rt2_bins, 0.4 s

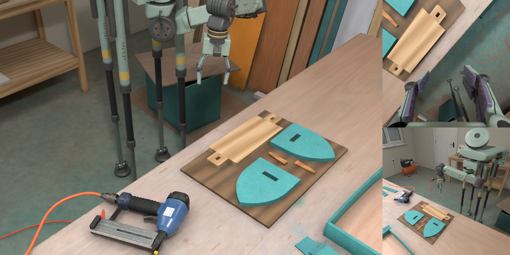R 636 -24 209, 0 -9 -100, -53 -84 7, 74. Base. Camera 1633 -674 884, -70 40 -59, 50 87 0

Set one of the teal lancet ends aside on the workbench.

0 172 177 98 124 135 84 124 128 128 128
